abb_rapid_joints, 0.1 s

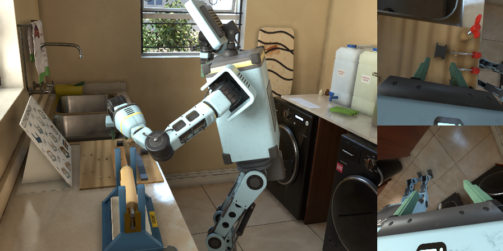R joints 140 86 -85 134 -59 116 -125, 249 -376 293, 0 0 -100, 0 -100 0, 110. L joints 61 37 -37 98 70 -88 -27, 528 189 67, 18 -44 -88, -92 -38 1, 49. Torso joints 483. Base. Camera -174 1678 666, 23 -92 -31, -97 -25 3
T_ROB_R: MoveAbsJ [139.7,86.3,-84.8,133.9,-58.8,115.7,-124.9], vmax, fine, tool0;
T_ROB_R: g_MoveTo 110.0;
T_ROB_L: MoveAbsJ [61.1,36.9,-37.2,97.8,70.2,-88.0,-27.4], vmax, fine, tool0;
T_ROB_L: g_MoveTo 48.6;
Set_torso [483.1];
Set_base [0.0,0.0,0.0];

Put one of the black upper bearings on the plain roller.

T_ROB_L: MoveAbsJ [61.4,34.4,-38.2,95.6,68.8,-86.3,-27.6], vmax, fine, tool0;
Set_base [-0.1,0.2,0.0];
